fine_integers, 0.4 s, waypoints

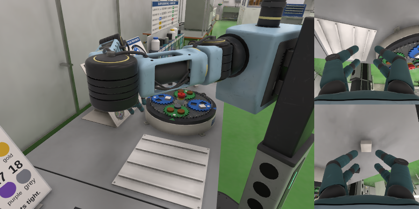R 513 -309 40, -33 7 -94, -23 -97 1, 38, tips 19 -27 131, 19 27 131, -19 27 131, -19 -27 131. L 303 309 156, -25 -23 -94, 68 -74 0, 34, tips 19 25 131, 19 -25 131, -19 -25 131, -19 25 131. Base. Camera -222 680 503, 66 -58 -47, -65 -76 3
51270,-30888,4007,-30436,3525,5335,3773,1853,-2669,13126,1857,2724,13146,-1857,2723,13145,-1857,-2690,13114,30304,30879,15569,27719,10783,-4905,3404,1867,2490,13096,1857,-2534,13113,-1857,-2456,13093,-1857,2469,13105,0,0,0

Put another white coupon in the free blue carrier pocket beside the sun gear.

51313,-30804,1786,-30440,3524,5315,3193,1853,-2560,13126,1857,2604,13146,-1857,2603,13145,-1857,-2586,13115,30314,30879,15564,27711,10771,-4917,3372,1867,2554,13091,1857,-2509,13111,-1857,-2410,13049,-1857,2423,13061,6,6,-2
